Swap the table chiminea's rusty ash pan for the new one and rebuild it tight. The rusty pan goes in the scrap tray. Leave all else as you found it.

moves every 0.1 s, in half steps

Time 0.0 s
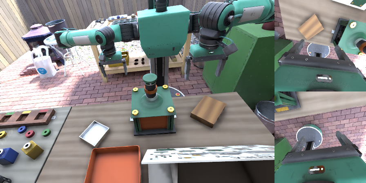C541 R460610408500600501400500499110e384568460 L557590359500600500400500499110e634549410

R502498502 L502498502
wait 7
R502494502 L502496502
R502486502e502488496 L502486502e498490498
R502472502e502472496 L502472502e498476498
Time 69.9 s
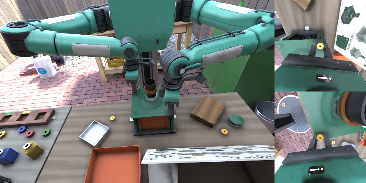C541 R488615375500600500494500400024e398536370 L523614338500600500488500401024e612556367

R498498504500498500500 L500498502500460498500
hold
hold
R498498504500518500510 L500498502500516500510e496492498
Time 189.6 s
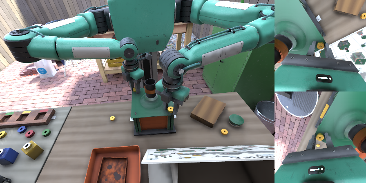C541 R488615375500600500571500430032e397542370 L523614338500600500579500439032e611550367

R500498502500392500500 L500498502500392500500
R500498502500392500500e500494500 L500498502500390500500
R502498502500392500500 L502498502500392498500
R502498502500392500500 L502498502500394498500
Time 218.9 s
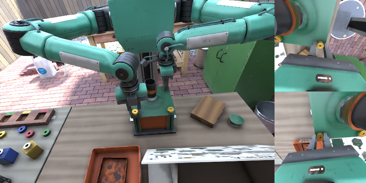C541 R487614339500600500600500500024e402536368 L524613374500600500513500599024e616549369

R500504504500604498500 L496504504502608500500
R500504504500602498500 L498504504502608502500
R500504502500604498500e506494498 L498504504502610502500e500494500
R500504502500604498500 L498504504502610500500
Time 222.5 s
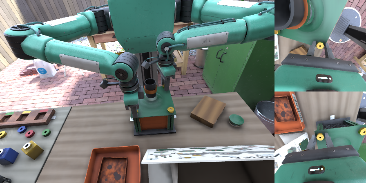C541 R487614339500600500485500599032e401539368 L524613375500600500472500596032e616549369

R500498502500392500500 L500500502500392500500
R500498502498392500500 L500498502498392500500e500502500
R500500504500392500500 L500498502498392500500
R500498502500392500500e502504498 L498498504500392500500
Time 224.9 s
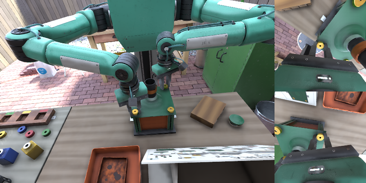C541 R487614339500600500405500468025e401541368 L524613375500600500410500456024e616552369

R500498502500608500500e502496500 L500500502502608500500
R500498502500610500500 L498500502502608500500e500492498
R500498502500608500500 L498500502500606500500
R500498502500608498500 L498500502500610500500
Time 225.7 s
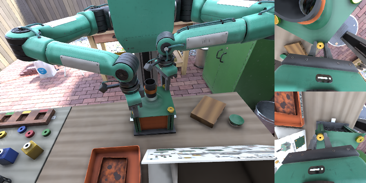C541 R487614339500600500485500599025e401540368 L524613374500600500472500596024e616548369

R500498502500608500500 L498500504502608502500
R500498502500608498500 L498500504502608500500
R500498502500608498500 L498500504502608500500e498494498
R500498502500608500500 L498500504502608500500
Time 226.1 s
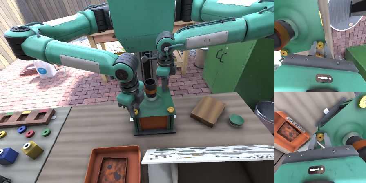C541 R487614339500600500562500579025e401539368 L524613374500600500551500586024e615547369

R500498502500610500500 L498500504502610500500
R500498502500608500500 L498500504502610500500
R500498502500608500500e502494500 L498500506502608500500e498492498
R500498502500608500500 L498500506502608500500
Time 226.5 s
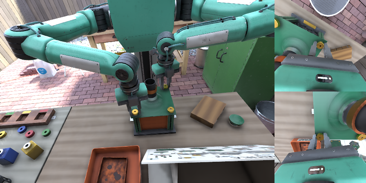C541 R487614339500600500600500508025e401538368 L524613374500600499598500521024e615545369

R500498502500608500500 L498500506502608500500
R500498502500608498500 L498500506502608500500
R500498502500608500500 L500500506502608500500e498494500
R500498502500608500500 L500500506502608500500
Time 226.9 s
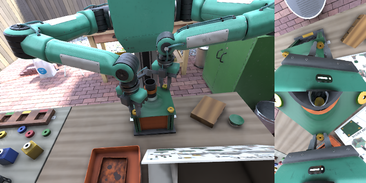C541 R487614339499600500574501433025e401538368 L524613374500600499582500443024e615544369

R500498502500608498500e502492500 L500500504502608500500
R500498502500608500500 L500500504502608500500
R500498502500602500500 L500500504500602500500
R500498502500564500500 L500500504500562500500
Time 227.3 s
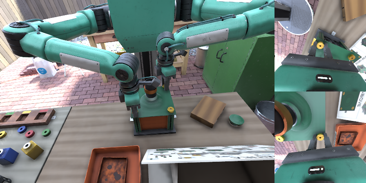C541 R487614339500600500503500400025e402536368 L523613374500600499516499401024e615543369

L500500504502522500500
hold
hold
R500498502500484500510 L500500504500484500510e500496500
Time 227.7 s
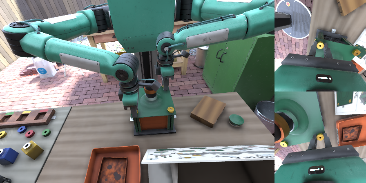C541 R487614339500600500493500400025e402536368 L523613374500600500506500400024e615543369

R500498502500464500508 L500500504500464500508
R500498502500434500500 L500500502500432498500
R500498502498406500500e502504498 L500498502500406500500
R498500502498394500500 L500498502500394500500
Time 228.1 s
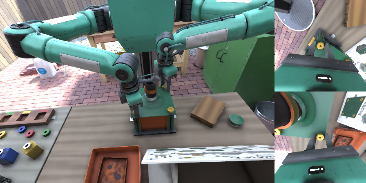C541 R487614339500600500540500409033e402537368 L523613375500600500551500414032e615543369

R500500504500394500500 L500498502500392500500
R500500504500394500500 L500500502500392500500e498504500
R500498502500392500500 L500498502500392500500
R500498502500392500500 L500498502500392500500
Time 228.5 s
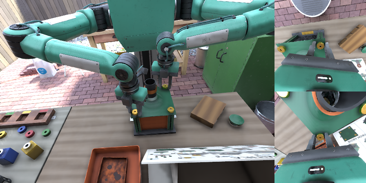C541 R487614339500600500594500467033e401538368 L523613375500600500598500480032e615544369

R500500502500392500500 L500500502500392498500
R500498500498392500500 L500498502500394498500e500506498
R500498502498392500500 L500498502498392500500
R500498504500392500500 L500498502498392500500e502506500
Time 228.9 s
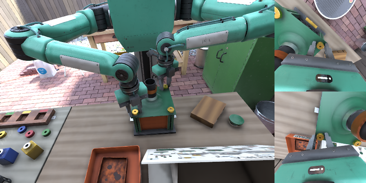C541 R487614339500600500588500547033e401539368 L523613374500600500581500558032e615546369

R500498502500392500500e502498500 L500500504500392500500
R500498502500392500500 L500498502500392500500
R500496502500392500500 L500498502500392498500e500502498
R500498502500392500500 L500498502500392498500
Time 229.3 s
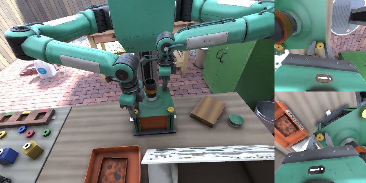C541 R487614339500600500526500597033e401539368 L524613375500600500513500599032e615548369

R500500502498392500500 L498498502500392500500
R500500502500392500500 L500500502500392500500
R500498502500392500500e500502500 L500500502500392500500e502508502
R500498502500392500500 L500498502498392500500
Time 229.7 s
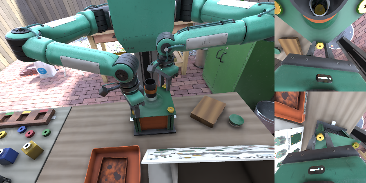C541 R487614339500600500446500584033e401541368 L523613375500600500436500577032e616550369

R500498502500394500500 L500498502500394500500
R500498502500392500500 L500498502500392500500e502510502
R500498502500392500500 L500500502500390498500
R500498502498392500500 L500500502500392500500e500506500
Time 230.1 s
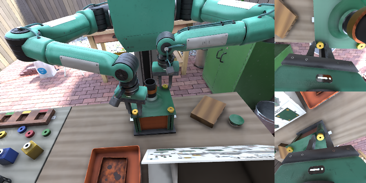C541 R487614339500600500402500519033e401541368 L523613374500600500400500506032e616551369

R500500502498392500500e500508500 L500500502500392500500
R498496502500392500500 L500496502500392500500
R500496502500392500500 L498496504498392500500
R500502504500392502500e504500498 L500500504498392500500
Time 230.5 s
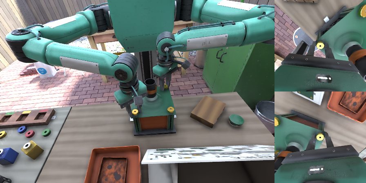C541 R487614339500600500419501441033e400542368 L523613375500600500428500431032e616553369

R500498502498400500500 L500498502500400500500
R500498502500438500500 L502500502500438500500
R500498502500478500500
L498498502500498500500
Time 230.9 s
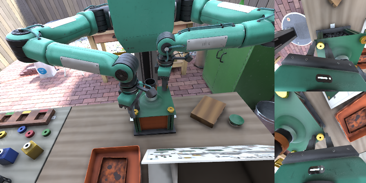C541 R487614339500600500456500410033e400542368 L524613375500600500468500405032e616555370

hold
R500498502500504500467 L500498502500502500468
R500498502500516500500 L500498500500516500500
R500498502500534500500 L500498500500534500500
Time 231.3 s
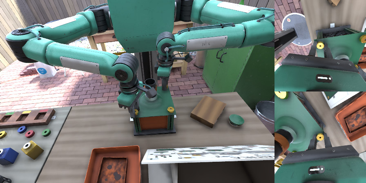C541 R487614339500600500452500412025e400542368 L523613374500600500464500407025e616555370

R500498502500566500500 L500498502500566500500e496488498
R500498502500594500500 L500498502500594500500
R500498502500606500500e504496498 L498498502500606500500
R500498502500608500500 L498498502500608500500
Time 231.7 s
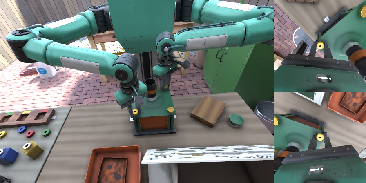C541 R487614339500600500409500458025e400542368 L523613375500600500416500446024e616552369

R500498502500608500500 L498498500500608500500
R500498502500608500500 L498498500500608500500
R500498502500610500500e504496498 L498500500500608500500e500488498
R500498502500608498500 L498500500500608500500
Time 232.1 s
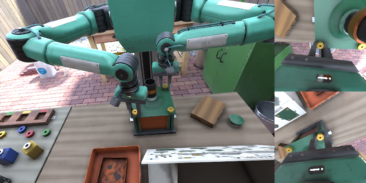C541 R487614339500600500407500538025e401541368 L524613375500600500403500525024e616551369

R500498502500608498500 L498500500502608500500
R500498502502608500500 L496500502502608500500
R500498502500608498500e504496498 L496500502500608502500e498494498
R500498502500608498500 L496500502500608502500
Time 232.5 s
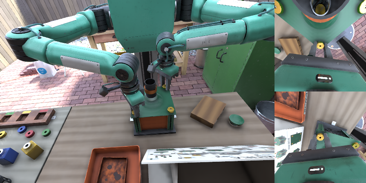C541 R487614339500600500465500594025e401540368 L524613375501600500452500588024e615549369

R500498502500608498500 L496500502500608502500
R500498502500608498500 L496500502502608502500
R500498502500608498500e500498500 L496500502502608502500e498494498
R500498502500610498500 L496500502502608502500
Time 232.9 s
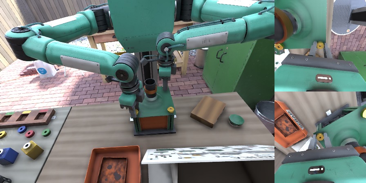C541 R487614339500600500545500589025e401540368 L524613374500600500532500595024e615547369

R500500502500608498500 L496500504502608500500
R500500502500608498500 L496500504502608500500e496492498
R500500502500608498500 L496500504502608500500
R500500502500608498500 L496500504502608500500
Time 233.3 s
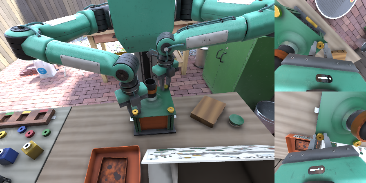C541 R487614339499600500596500528025e401539368 L524613374500600499591500541024e615545369

R500500502500608498500e502494500 L496500504502608500500
R500500502500608498500 L498500504502608500500
R500500502500608500500 L498500504502608500500e498492500
R500500502500608500500 L498500504502608500500
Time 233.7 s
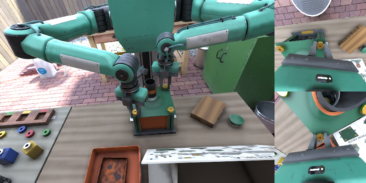C541 R487614339499600500586501449025e402538368 L524613374500600499592500461024e615544369

R500500502500608498500 L498500504502608500500
R500500502500608500500e502494498 L498500504502608500500e496494498
R500500502500608500500 L498500504500608500500
R500500502500602500500 L498500504500602500500
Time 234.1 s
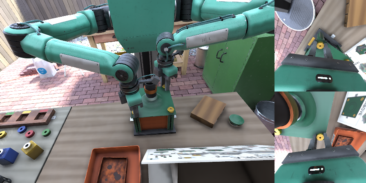C541 R487614339500600501521501402025e402537368 L523614374500600500534500406024e615543369

R500500502500562500500 L500500502500562500500
R500500502500522500500 L500500502500522500500
hold
hold
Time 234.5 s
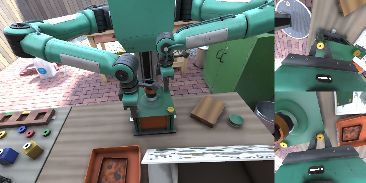C541 R487614339500600501492501400025e402537368 L523614374500600500507500400024e615543369

R500500502500484500510 L500500502500484500510
R500500502498462500508 L500500502500464500508
R500500502498432500500 L500498502500432500500e498502500
R500496502500406500500 L500498502500406500500
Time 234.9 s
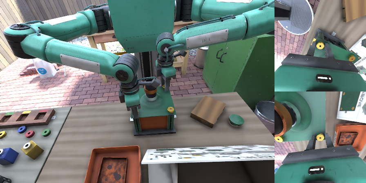C541 R487615339500600500521500402033e401538368 L523614374500600500535500406032e615543369

R500496502500394500500e504500498 L500498502500396500500
R498498502500390500500 L500498502500392500500
R500498502500392500500 L500498502500392498500e498502498
R500500502498394500500 L500500502500392498500
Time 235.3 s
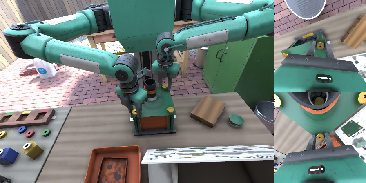C541 R487614339500600501585500448033e401538368 L523613374500600500592500460032e615544369

R500500502498392500500 L498500502498392500500
R500500504500392500500 L500500504498392500500e502510500
R500496502500392500500 L500498502500394500500
R500498502500392500500 L500498502500394500500e502506500
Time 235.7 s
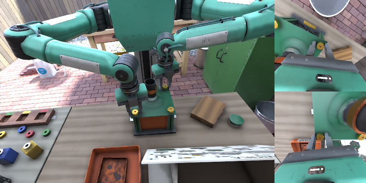C541 R487615339500600500596500527033e401539368 L523614374500600500592500540032e615546369

R500498502498392500500 L500498502500392498500
R500498502498392500500 L500498502500390498500
R500498502500392500500 L500498502500392500500e502506500
R500498502500392500500e500504500 L500500502500392500500
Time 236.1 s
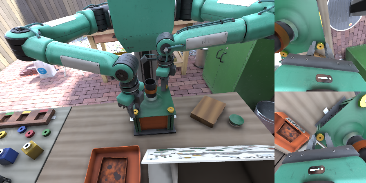C541 R487615339500600500545500589033e401540368 L523614374500600500533500594032e615548369

R500498502500392500500 L500498502500392500500
R500498502500392500500 L500498502498392500500
R500500502500392500500e504502498 L500500504500392498500
R500498502498390500500 L500498502500392500500
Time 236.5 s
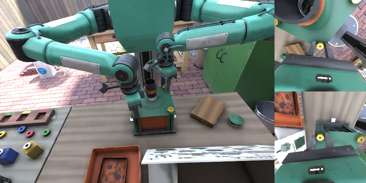C541 R487615339500600500466500594033e401541368 L523614374500600500453500589032e615550369

R500498502498390500500 L500498502500392500500e502506502
R500498504500392500500 L500500502500392500500
R500498502500392500500 L500500502500392500500e500506500
R498500502500394500500e500510500 L500500502500392500500
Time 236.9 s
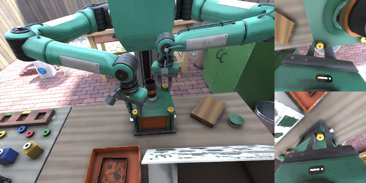C541 R487615339500600500408500538033e400541368 L523614374500600500404500526032e616551369

R498496502500392500500 L500496502500392498500
R500496502498392500500 L500496502500392498500
R500502504498392502500 L500500504498392500500
R500498502500392502500 L500500502498392500500
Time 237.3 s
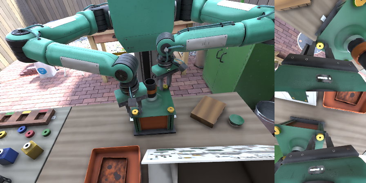C541 R487615339500600500409500458033e400542368 L523614374500600500415500447032e616553369

R500498502500392500500e502502498 L500500502500394500500e498508500
R500498502500398500500 L500498502500400500500
R500498502500436500500 L500498502500438500500
L500498502500478500500
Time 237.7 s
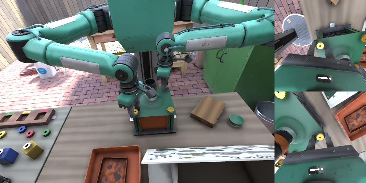C541 R487614339500600500456500410033e400542368 L523614374500600500466500406032e616555369

hold
hold
R500498502500516500467 L500498502498516500467
R500498502500536500500 L500498504500536500500
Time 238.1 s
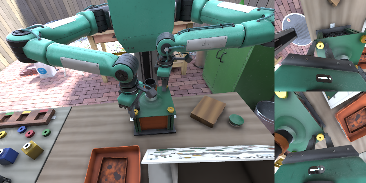C541 R487614339500600501452501412031e400542368 L523614374500600500464500407028e616554369

R500498502500566500500 L500500504500566500500
R500500502500594500500e504498498 L498500502500594500500
R500500502500606500500 L498500502500606500500
R500500502500608500500 L498500502500608500500
